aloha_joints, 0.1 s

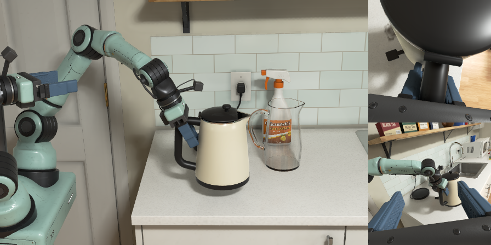R joints -18 -61 -11 132 34 43 119, 190 -179 1320, 75 65 -7, 66 -75 0, 94. L joints -14 28 24 89 127 -59 55, 491 9 1081, 45 0 -89, 0 -100 0, 28. Torso joints 340. Camera 580 -1472 1722, -7 93 -37, 100 6 -4
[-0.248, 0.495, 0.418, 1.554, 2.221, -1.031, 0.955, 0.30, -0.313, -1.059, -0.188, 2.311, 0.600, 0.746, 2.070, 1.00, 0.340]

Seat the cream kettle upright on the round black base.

[-0.244, 0.454, 0.408, 1.602, 2.199, -1.006, 0.997, 0.00, -0.311, -1.063, -0.187, 2.313, 0.599, 0.749, 2.072, 1.00, 0.341]
